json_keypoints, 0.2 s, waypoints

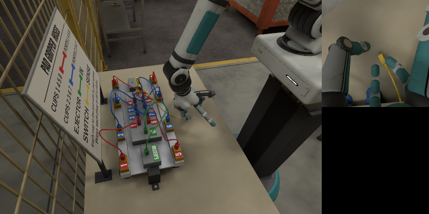R 434 4 55, -37 -9 -92, 91 16 -38, 41, tips 0 -29 147, 112 -36 130, 17 23 147, -17 23 146, -113 -37 129. Base. Camera 695 518 668, -16 -67 -73, -97 22 1
{"arm": {"points": [478.5, 14.0, 166.1, 405.9, -1.3, 66.8, 461.9, 8.4, 43.4], "thumb": [0.0, -28.7, 146.7], "index": [111.6, -35.9, 130.5], "middle": [17.1, 23.1, 146.6], "ring": [-16.9, 23.2, 146.5], "little": [-113.2, -36.7, 128.8]}, "base": [0.0, 0.0, 0.000]}

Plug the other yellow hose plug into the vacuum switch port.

{"arm": {"points": [481.2, 12.2, 158.0, 408.2, -3.5, 59.2, 463.4, 8.3, 35.5], "thumb": [0.0, -28.4, 146.7], "index": [112.7, -37.0, 129.4], "middle": [16.7, 23.1, 146.6], "ring": [-16.5, 23.2, 146.5], "little": [-112.7, -36.7, 129.2]}, "base": [0.0, -0.2, 0.000]}
